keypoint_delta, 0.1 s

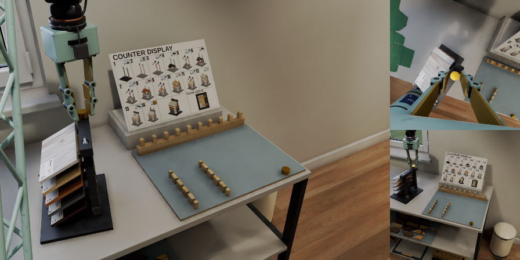R -317 503 917, 0 100 -1, 73 1 68, 37. Base. Camera 809, 1 53 85, 100 -2 0

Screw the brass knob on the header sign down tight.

R500500500517500488483500512 B500500500
